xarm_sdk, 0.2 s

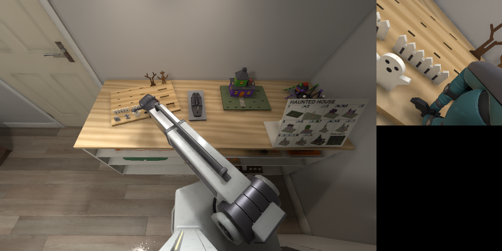R 627 431 41, 0 0 -100, 95 30 0, 0, tips 21 37 123, 21 54 121, 5 29 74, -8 26 70, -17 29 63. Base. Head 0 57. Camera 24 173 799, 54 0 -84, 0 -100 0
arm.set_servo_cartesian([626.6, 431.3, 41.5, 180.0, -0.2, 107.4])
arm.set_gripper_position(0)
arm.move_thumb(20.5, 37.5, 122.7)
arm.move_index(20.6, 54.0, 120.8)
arm.move_middle(5.5, 28.8, 73.6)
arm.move_ring(-8.1, 26.1, 70.2)
arm.move_little(-17.5, 28.8, 63.1)
base.move(0.0, 0.0, 0.0)
head.move(0.0, 57.3)

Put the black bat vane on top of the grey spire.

arm.set_servo_cartesian([626.5, 430.1, 56.3, 179.9, -0.2, 107.5])
arm.move_thumb(21.2, 47.6, 119.4)
arm.move_index(19.7, 42.8, 116.7)
arm.move_ring(-8.4, 25.6, 68.5)
arm.move_little(-16.7, 29.5, 64.4)
